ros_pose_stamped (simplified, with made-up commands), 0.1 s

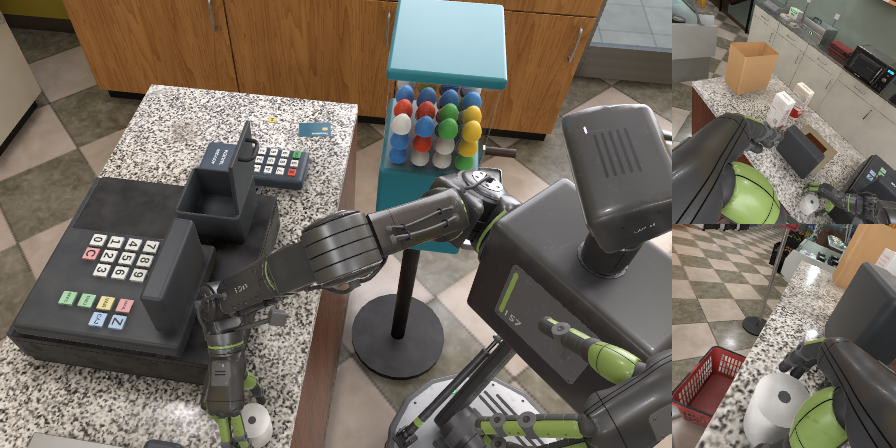R 516 -210 45, -8 35 -93, 73 66 18, 76, tips 15 1 124, 24 92 125, 6 92 125, -10 40 66, -21 39 59. L 338 80 534, 19 -80 -57, -95 -29 9, 96, tips 15 12 123, 21 -106 124, 4 -106 125, -13 -107 122, -28 -104 102. Camera 595 151 1019, -36 -51 -78, -81 59 0
right_pose: {position: {x: 0.5159, y: -0.2095, z: 0.0451}, orientation: {x: -0.385, y: -0.904, z: -0.149, w: 0.110}}
right_gripper: {position: 0.0761}
right_thumb: {thumb_x: 0.0151, thumb_y: 0.0012, thumb_z: 0.1242}
right_index: {index_x: 0.0240, index_y: 0.0924, index_z: 0.1250}
right_middle: {middle_x: 0.0060, middle_y: 0.0923, middle_z: 0.1248}
right_ring: {ring_x: -0.0099, ring_y: 0.0403, ring_z: 0.0657}
right_little: {little_x: -0.0212, little_y: 0.0394, little_z: 0.0595}
left_pose: {position: {x: 0.3379, y: 0.0796, z: 0.5336}, orientation: {x: 0.725, y: -0.508, z: 0.348, w: 0.308}}
left_gripper: {position: 0.0960}
left_thumb: {thumb_x: 0.0150, thumb_y: 0.0120, thumb_z: 0.1231}
left_index: {index_x: 0.0211, index_y: -0.1056, index_z: 0.1242}
left_middle: {middle_x: 0.0040, middle_y: -0.1062, middle_z: 0.1253}
left_ring: {ring_x: -0.0126, ring_y: -0.1069, ring_z: 0.1215}
left_little: {little_x: -0.0282, little_y: -0.1044, little_z: 0.1022}

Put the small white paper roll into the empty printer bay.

right_gripper: {position: 0.0503}
right_thumb: {thumb_x: 0.0150, thumb_y: 0.0141, thumb_z: 0.1242}
right_index: {index_x: 0.0240, index_y: 0.0786, index_z: 0.1250}
right_middle: {middle_x: 0.0060, middle_y: 0.0795, middle_z: 0.1249}
right_ring: {ring_x: -0.0099, ring_y: 0.0404, ring_z: 0.0659}
right_little: {little_x: -0.0216, little_y: 0.0393, little_z: 0.0589}
left_pose: {position: {x: 0.3378, y: 0.0795, z: 0.5336}, orientation: {x: 0.725, y: -0.509, z: 0.348, w: 0.308}}
